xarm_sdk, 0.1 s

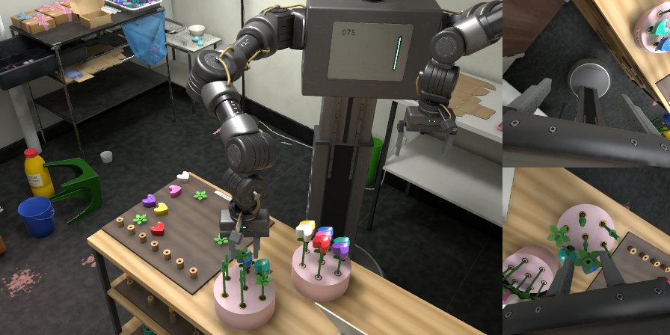R 631 -305 189, -1 -1 -100, 10 -99 0, 42. L 365 132 320, 0 0 -100, 0 -100 0, 110. Camera 1430 -232 1043, -80 -6 -60, -7 100 0
right.set_servo_cartesian([631.5, -305.2, 189.1, 179.7, 0.4, 6.0])
right.set_gripper_position(326)
left.set_servo_cartesian([365.1, 131.6, 320.3, 179.9, 0.0, 0.1])
left.set_gripper_position(850)

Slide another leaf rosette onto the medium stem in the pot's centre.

right.set_servo_cartesian([636.6, -301.7, 180.9, 179.7, 0.1, 5.9])
right.set_gripper_position(303)
left.set_servo_cartesian([364.6, 130.7, 320.5, 179.9, 0.0, 0.1])
